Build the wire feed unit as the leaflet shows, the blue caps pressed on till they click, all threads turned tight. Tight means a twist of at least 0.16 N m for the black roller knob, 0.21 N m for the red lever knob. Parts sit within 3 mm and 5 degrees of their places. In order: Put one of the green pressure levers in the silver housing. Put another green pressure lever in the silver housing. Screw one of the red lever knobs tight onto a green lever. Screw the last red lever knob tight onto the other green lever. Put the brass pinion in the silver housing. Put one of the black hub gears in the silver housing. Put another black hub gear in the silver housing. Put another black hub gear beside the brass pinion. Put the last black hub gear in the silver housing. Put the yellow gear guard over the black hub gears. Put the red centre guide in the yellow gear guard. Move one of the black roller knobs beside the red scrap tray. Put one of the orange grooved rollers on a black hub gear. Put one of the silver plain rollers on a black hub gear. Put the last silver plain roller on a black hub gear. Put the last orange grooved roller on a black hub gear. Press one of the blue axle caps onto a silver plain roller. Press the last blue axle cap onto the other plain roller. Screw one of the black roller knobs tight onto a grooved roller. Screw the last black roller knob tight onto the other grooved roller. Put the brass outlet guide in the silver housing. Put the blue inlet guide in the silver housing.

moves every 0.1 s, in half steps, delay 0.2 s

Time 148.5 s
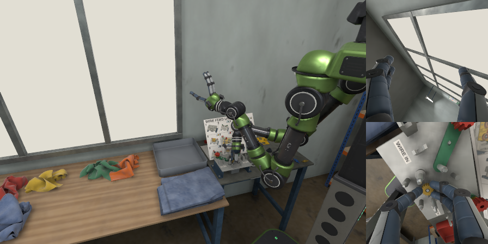C528 R583714512500600505508495600015t500483644i512514646m488515646e665656495 L520580497442438553454579541126t500575645i512426647m488426647e605664422

R502476499t500497500i500503500m500503500
R505450502t500496500i500504500m500504500
R520418512500508504500t500497500i500504500m500504500
R543400530501518506500i500504500
R579420556500528509500t500499501i500503501
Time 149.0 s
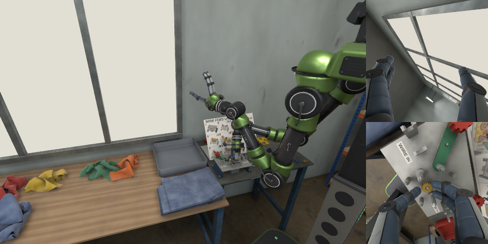C528 R584708512500600505508495600024t500478645i512518646m488519646e666656495 L520581497442438553454579541126t500575645i512426647m488426647e605664422

R611454577499536507500t500498501
R632492593500542504500t500500501
R641510600500542504500
R642520602499542503500
R642522604501542502500i500499500
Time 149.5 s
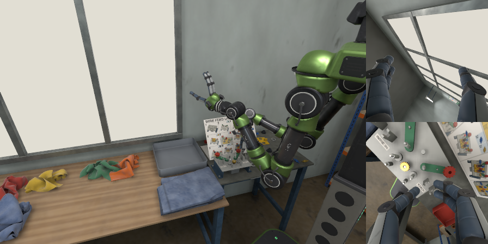C528 R604699526496600506531496595027t500477646i512521647m488521646e682661493 L520580497442438553454579541126t500575645i512426647m488426647e605664422

R642524602501542502500t500501500
R635530598500540500500
R613548583496528497500
R587566563492516493500
R554578539491504491500
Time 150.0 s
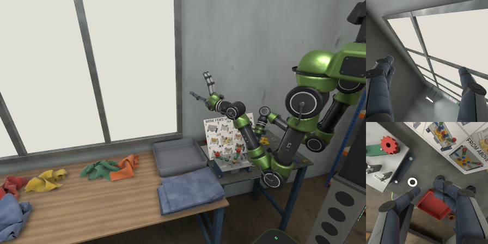C528 R631704545496600506556498583025t500478646i512520647m488521646e694664489 L520580497442438553454579541126t500575645i512426647m488426647e605664422

R529576521492498493500
R513562507495496494500
R505544502
R502526499
hold
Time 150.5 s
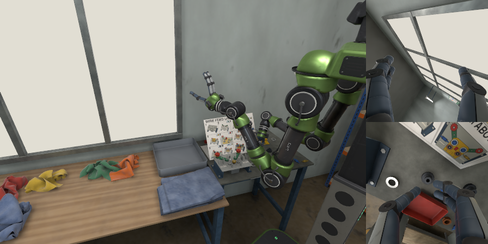C528 R638718550500600500556500583025t500479646i512520647m488521646e694663492 L520580498442438553454579541126t500575645i512426647m488426647e605664422

hold
hold
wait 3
R502518499501500502500
R502538499
R504552498
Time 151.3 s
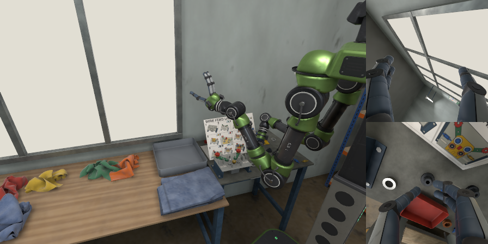C528 R638720550500600500556500583025t500479646i512520647m488521646e694663492 L520580498442438553454579541126t500575645i512426647m488426647e605664422

R502550499
R502540499
R502528499t500505500i500496500m500497500
R502516499500502500500i500495500m500491500
Rt500505500i500495500
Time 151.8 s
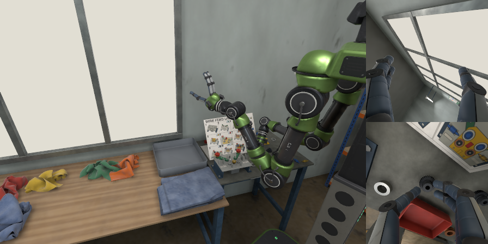C528 R638729550500600500556500583025t500479646i512520647m488521646e694663492 L520580498442438553454579541126t500575645i512426647m488426647e605664422

Rt500505500i500495500m500496500
Rt500502500i500499500m500500499
R501500497501498502500t500505498i500497499m500497499
Rt500509496i500495498m500493498
Rt500507497m500494498
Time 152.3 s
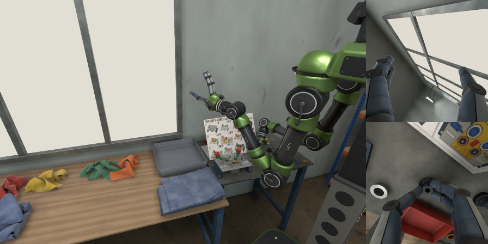C528 R638730550500600500557500582015t500484646i512515647m488516646e694663492 L520580497442438553454579541126t500575645i512426647m488426647e605664422

R502500499500500500500t500507497i500494498m500493498
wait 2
R496476497
R486450491500498500500
R465412480500492500500
R442386467503488501500
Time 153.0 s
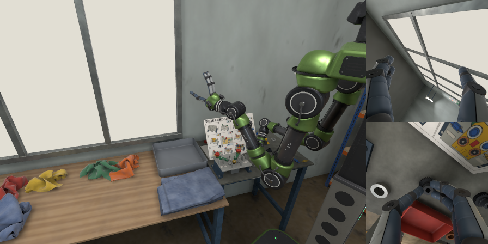C528 R637728550500600500556500583013t500485645i512514646m488515647e694663492 L520580498442438553454579541126t500575645i512426647m488426647e605664422

R420370456506488503500t500508497m500492497
R408364449510492506500t500509497i500493497m500491497
R400366442510494511500t500510496i500492497m500490496
R393374439509494513500
R382390435506488511500
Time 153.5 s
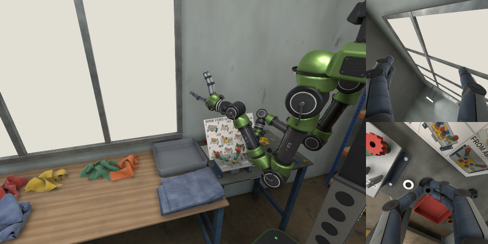C528 R622704543497600505551497586013t500485645i512514646m488515646e690663493 L520580497442438553454579541126t500575645i512426647m488426647e605664422

R372410429504482507500
R361444424500472500500
R353480421496464493500
R354512423495458487500
R363532427496456484500
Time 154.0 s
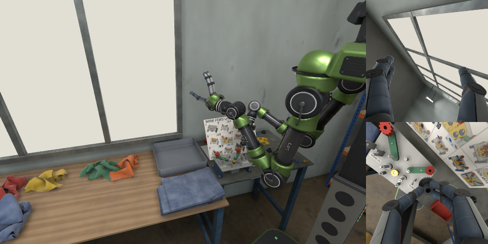C528 R596688530494600507538496592012t500485645i512514646m488515646e675659498 L520580498441438553454579541126t500575645i512426647m488426647e605664422

R390544440498464488500
R420548456499476494500
R454544472
R479536486
R495522496
